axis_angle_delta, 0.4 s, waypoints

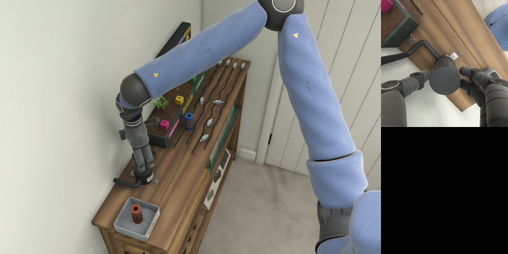R 705 -394 117, -1 0 -100, -62 79 1, 60, tips 0 -42 176, 15 41 178, -15 41 178. Base. Camera 361 301 1081, 16 -66 -73, -97 -23 -1

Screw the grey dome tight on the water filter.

position: 0.0 0.0 0.0; rotation: 0.01 0.00 1.00 46.0; gripper: 6.1; thumb: 0.0 0.0 0.0; index: 0.0 0.0 0.0; middle: 0.0 0.0 0.0
